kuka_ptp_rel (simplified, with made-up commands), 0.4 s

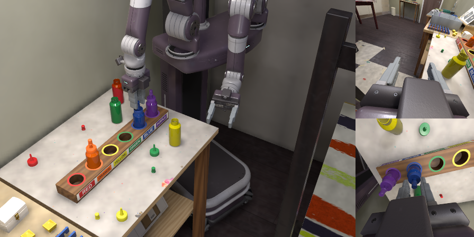R joints 75 11 21 128 0 20 -89, 133 -454 142, 0 -1 -100, 26 -97 1, 28. L joints -57 53 27 102 -1 -78 0, 347 -254 91, 52 -81 -26, -84 -54 0, 68. Torso joints 712. Base. Camera 1146 -1083 997, -61 49 -62, 63 78 0

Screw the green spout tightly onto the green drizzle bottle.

R: PTP_REL {A1 -0.02, A2 -0.37, A3 -0.23, A4 0.10, A5 -0.02, A6 0.49, A7 0.04}
L: PTP_REL {A1 0.04, A2 0.09, A3 0.03, A4 -0.06, A5 -0.05, A6 -0.08, A7 0.01}
